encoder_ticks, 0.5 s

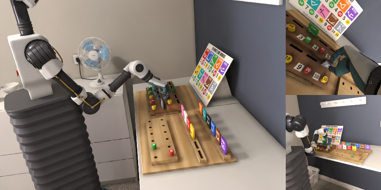R joints 24 -3 95 -18 -82 19, 551 -255 1000, 3 -2 -100, 92 -38 4, 18, tips 15 29 124, 24 62 125, 7 62 126, -10 42 59, -22 41 53. Torso joints 457. Base. Camera -86 -1363 1574, 39 83 -39, 87 -47 -12
2316,2011,3133,1848,1113,2267,18,15,29,124,24,62,125,7,62,126,-10,42,59,-22,41,53,457,0,0,2048

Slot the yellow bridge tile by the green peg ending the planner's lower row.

2330,2211,3194,2043,1029,2286,20,15,28,124,24,63,125,7,64,126,-10,41,65,-22,40,57,457,0,0,2048
